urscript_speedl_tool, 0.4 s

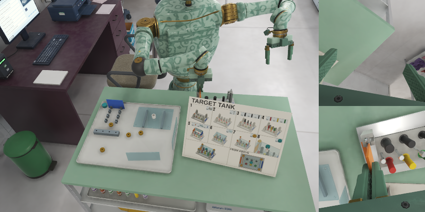R 138 906 952, 0 100 0, 100 0 -3, 3. L 550 825 1053, 8 92 -38, 98 0 21, 110. Base. Camera 1056, -6 73 68, 100 8 0

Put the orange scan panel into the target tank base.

speedl(in_tool([-0.001, -0.001, 0.016, 0.00, 0.00, 0.00]), a=5) # right
rq_move(255) # right
speedl(in_tool([0.000, 0.000, 0.000, 0.00, 0.00, 0.00]), a=5) # left
rq_move(0) # left
set_base([0.000, 0.000, 0.000])
